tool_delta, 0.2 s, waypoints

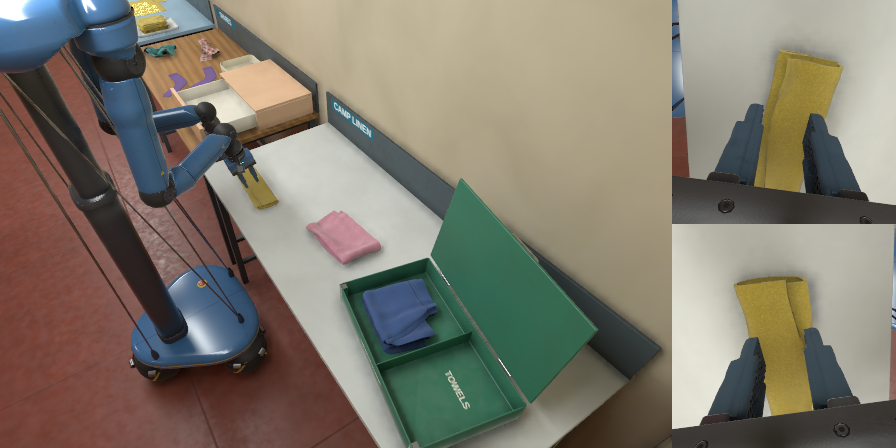R -359 986 1240, 18 98 11, -85 21 -48, 34. L -457 986 1387, 18 98 11, 84 -21 50, 34. Base. Camera 1111, -3 70 71, 100 4 0

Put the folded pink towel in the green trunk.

R501499501 L499501500 B500490500
